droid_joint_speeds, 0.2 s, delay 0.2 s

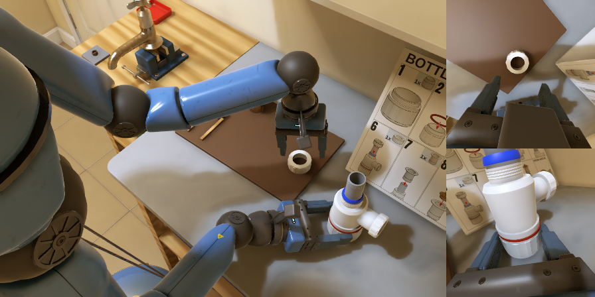R joints -21 -9 81 -87 -46 -79, 528 -212 31, 87 -43 -24, -44 -90 0, 67. L joints -29 31 72 1 -98 72, 561 -59 102, 6 -6 -100, 68 -73 8, 72. Torso joints 698. Camera 135 -481 884, 30 54 -79, 81 -58 -9

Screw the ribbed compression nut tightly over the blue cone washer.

[0.00, 0.00, 0.00, 0.00, 0.00, 0.00, 0.38, 0.03, 0.09, -0.29, -0.03, 0.11, 0.18, 0.23, 0.000]
